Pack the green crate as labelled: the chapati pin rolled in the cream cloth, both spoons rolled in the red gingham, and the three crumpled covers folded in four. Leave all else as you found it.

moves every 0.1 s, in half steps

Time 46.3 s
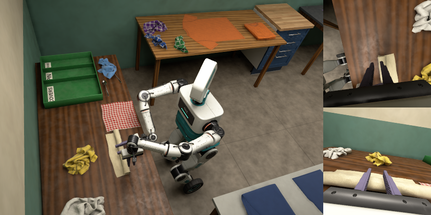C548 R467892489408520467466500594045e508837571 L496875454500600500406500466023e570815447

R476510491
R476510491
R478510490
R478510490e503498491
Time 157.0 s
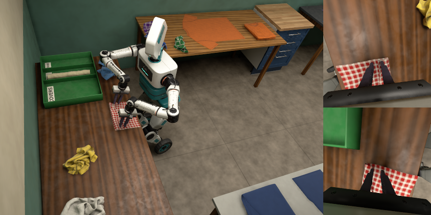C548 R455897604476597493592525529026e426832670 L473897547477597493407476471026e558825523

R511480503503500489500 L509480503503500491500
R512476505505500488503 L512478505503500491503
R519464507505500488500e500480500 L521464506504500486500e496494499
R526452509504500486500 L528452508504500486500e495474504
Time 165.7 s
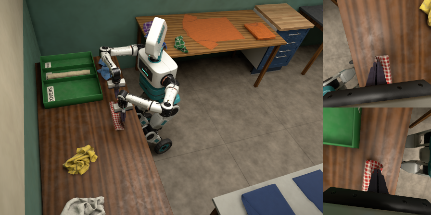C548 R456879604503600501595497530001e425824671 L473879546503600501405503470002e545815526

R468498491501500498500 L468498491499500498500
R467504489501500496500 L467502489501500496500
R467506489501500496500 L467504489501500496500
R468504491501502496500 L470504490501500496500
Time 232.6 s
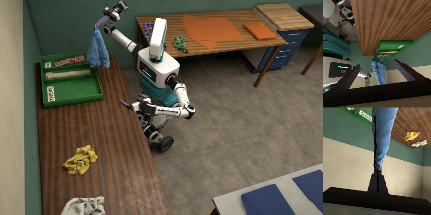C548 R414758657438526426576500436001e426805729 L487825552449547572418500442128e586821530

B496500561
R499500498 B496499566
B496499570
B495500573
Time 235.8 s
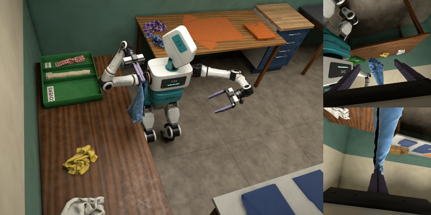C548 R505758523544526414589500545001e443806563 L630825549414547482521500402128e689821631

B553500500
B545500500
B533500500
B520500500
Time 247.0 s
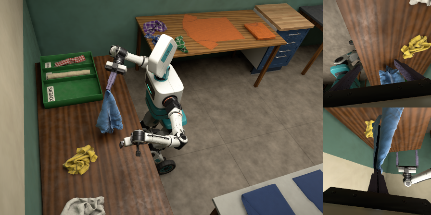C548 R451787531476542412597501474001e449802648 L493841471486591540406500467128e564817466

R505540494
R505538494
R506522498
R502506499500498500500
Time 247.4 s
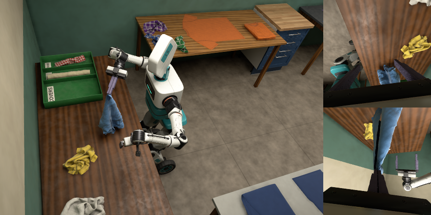C548 R452794530476542412597500474001e447806649 L493841471486591540406500467128e564817466

R500500500
hold
hold
R501504502502500499500
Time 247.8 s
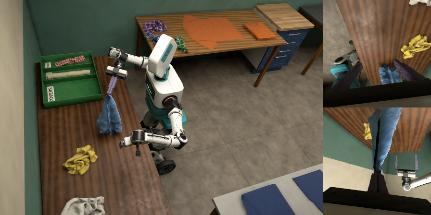C548 R452794530477542412597500475001e447807649 L493841471486591540406500467128e564817466

R500524515504500499500 L497504505496500499500
R501544529508498498500 L496506507493500498500
R498552536510496497500 L495506510493500498500
R498552536510496497500 L495508510493500498500
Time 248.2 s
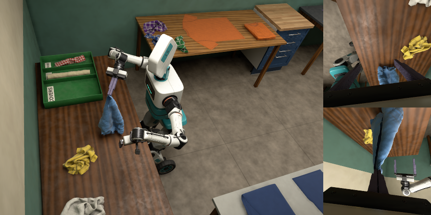C548 R452802536479547414597500476001e446810654 L493842472487592536406500467128e564817466

R500554535510498499500 L497510509493500498500
R500554535510498499500e497516532 L497508509493500498500
R500554535511496496500 L496508507493500498500
R500554535511496496500 L494508508493500498500
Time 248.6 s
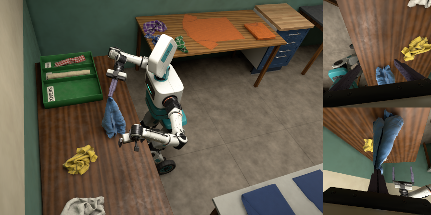C548 R452814543481553418598500478001e445815661 L492844474489594531406500467128e564817466

R500554535510498497500 L495508510493500496500
R500552535510498497500 L495508510493500496500
R500552535512498498500 L495508510493500498500
R498554536512496498500 L497508509493500498500
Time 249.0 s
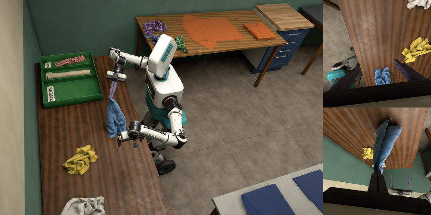C548 R452826551483560422598500479001e445821668 L491846476491596526406500467128e562816466

R500554535510496497500 L497508509493500498500
R500552535510498497500 L495508510493500498500
R500552535510498499500 L494508508493500498500
R500554535510498499500 L496508507495500497500
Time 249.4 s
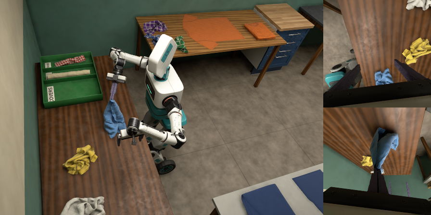C548 R452838559486566426598501481001e445826675 L489847478493598520406500467128e561816467

R498554536511498496500e508514533 L497508509495500497500
R498552536511496496500 L495508512493500498500
R500546540512496498500 L490508522493500498500
R498544547514498498500 L485508532495500497500
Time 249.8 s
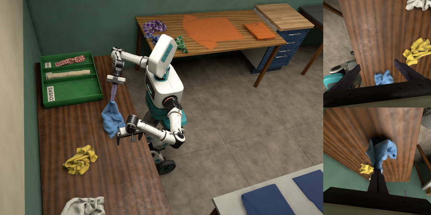C548 R452850568488572431599500484001e448830683 L488849482494599516406500467128e560815467

R498542549516498497500 L482510537495500497500
R498544549516498497500 L482510537496500499500
R498542547516498497500 L482510537496500499500e485484505
R498542549516496499500 L482510537496500499500e479482506
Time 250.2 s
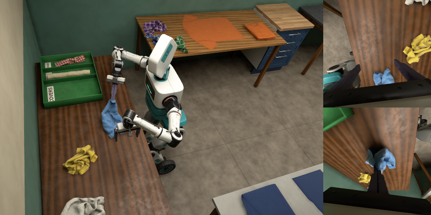C548 R451859579491580440599500485001e450832689 L484852490496599512406500467128e555812468

R498542549515496500500 L482508537496500499500
R498544549514498498500 L482510537498500499500
R498542547516498497500 L484510536497500497500
R498542547516498497500 L482510537495502497500
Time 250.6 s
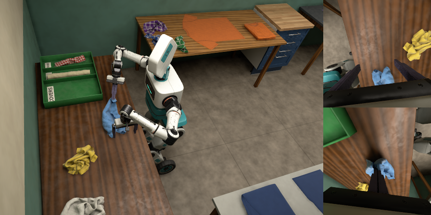C548 R451869589493586449599501487001e453834695 L480854498497600508406500467128e549810469

R496542549516498497500 L482510537496500499500
R498540549516496497500 L484510536496500499500
R498542549516496499500 L483510534496500499500
R498542549515498500500 L481510535496500499500
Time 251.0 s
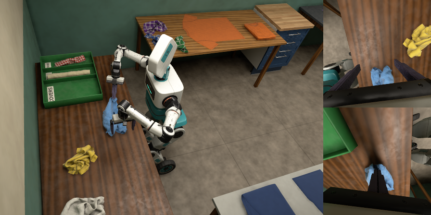C548 R451878600495591460599500490001e457836700 L476856506498600504406500467128e542808471

R496540549514498498500 L482510537496500499500
R498540549516498497500e514498519 L482510537496500499500e467484516
R498542549516498499500 L482510537498500499500
R497538545515498500500 L483508534498500499500
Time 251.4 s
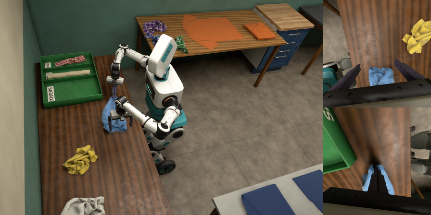C548 R450888611497595470600500491001e460836705 L472858514500600501406500467128e535805474

R500524527 L490506522498500499500
R499506509502498499500
hold
hold
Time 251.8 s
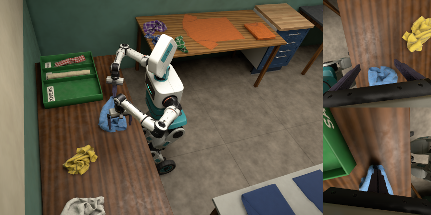C548 R450891615498596474600500492001e461837706 L471859517500600500406500467128e532805476

hold
hold
hold
hold
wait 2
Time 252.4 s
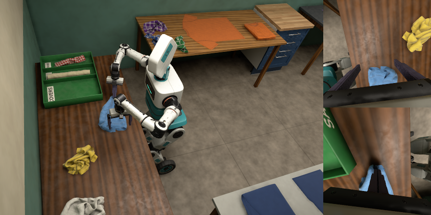C548 R450891615498596474600500492001e461837706 L471859517500600500406500467128e532805476

L489524512500502500480
L477548526500506500460
L474556531500508500460
L474556531500506500460
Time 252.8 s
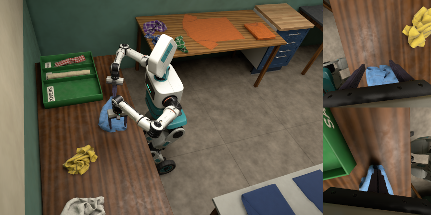C548 R450891615498596474600500492001e461837706 L466869523500600500404500471081e527807477

L473556529500506500475e467512514
L473556529500506500473e465512517
L473554529501506502500e467514516
L474554531501506502480e467518516
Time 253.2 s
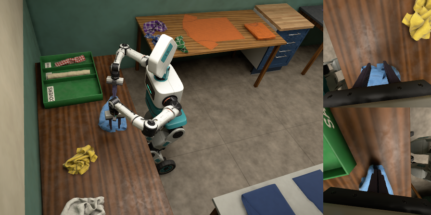C548 R450891615498596474600500492001e461837706 L461881529500600500403500475036e519810481

L474556531501506502500
L475552528500506500500
L486530517500504500500
L495508506
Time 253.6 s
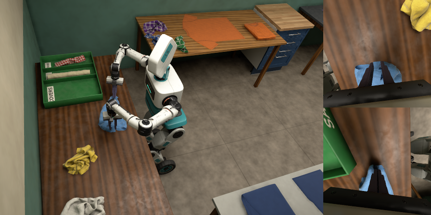C548 R450891615498596474600500492001e461837706 L456890534501600499402500479026e512815485

L500500500
hold
L500502500
L497510505500502500500
L493520512500506500500
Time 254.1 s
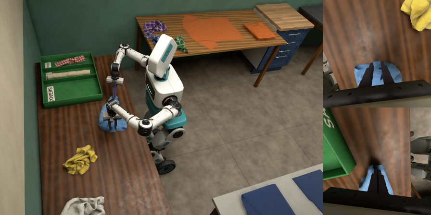C548 R450891615498596474600500492001e461837706 L456891535500600500402500479026e512815485

L490526516500508500500
L491524513500506500500
L496514507
L499504502
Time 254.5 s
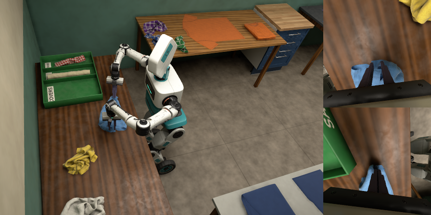C548 R450891615498596474600500492001e461837706 L455896537501600499401500484026e509818487

hold
hold
L500520500
L500536500
L500530500
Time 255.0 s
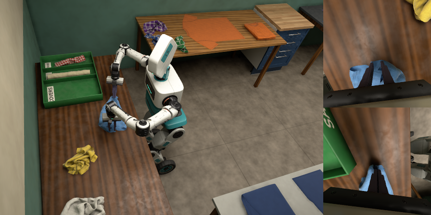C548 R450891615498596474600500492001e461837706 L455900537500600500401500484026e508820487

L500516500
L500510500
L500508500
hold
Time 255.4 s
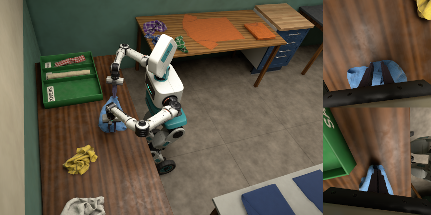C548 R450891615498596474600500492001e461837706 L455903537500600500401500483026e508821487

L500502500
hold
hold
L500502500500500500494
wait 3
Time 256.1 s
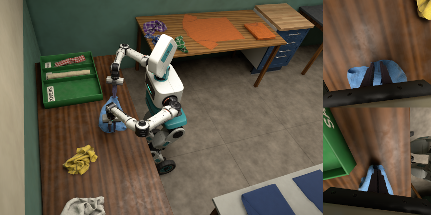C548 R450891615498596474600500492001e461837706 L455903537500600500401500483020e508821487

L499502498500500500496
L498502499
hold
hold
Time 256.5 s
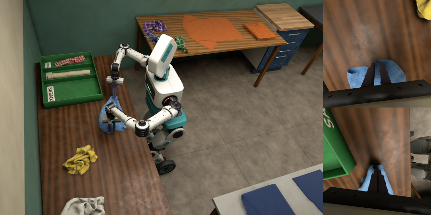C548 R450891615498596474600500492001e461837706 L454903537501600500401500483017e508821487

L500502500501500502495
hold
hold
hold
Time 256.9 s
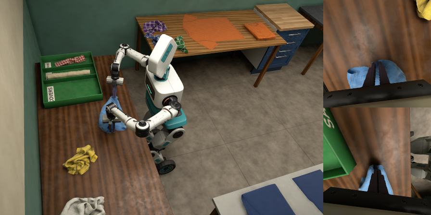C548 R450891615498596474600500492001e461837706 L454903537500600500401500483012e508821487

L498502501499500498497
hold
hold
L499502498
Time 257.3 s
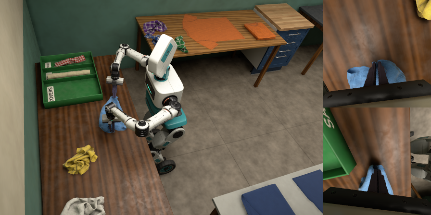C548 R450891615498596474600500492001e461837706 L454903537501600500401500483008e508821487

L499502498501502502497
L498502499
L498502501500500500505e499494502
hold
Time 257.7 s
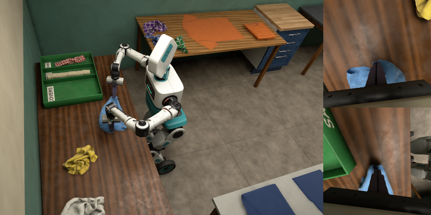C548 R450891615498596474600500492001e461837706 L454903537500600500401500484002e508821487

hold
hold
L500502500500500500495
hold
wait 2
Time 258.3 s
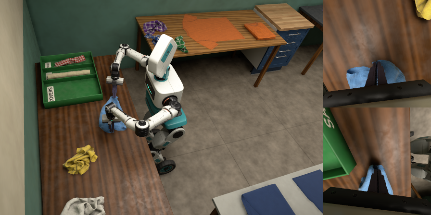C548 R450890615498596474600500492001e461837706 L454903537500600500401500484002e508821487

hold
hold
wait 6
R497488497503504503500 L499484498499498502500
R494476494506508506500 L499468498498498507500
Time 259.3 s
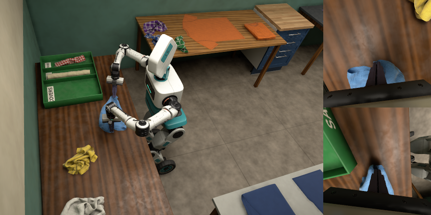C548 R449889614496597475599502490001e461836705 L454900537498600499401498483002e508820487

R494470494507508508500 L500458500498498507500
R496470493507508508500 L502458499498496507500
R494470494507510508500 L502458499498496507500
R494470494507508508500 L502458499498498507500
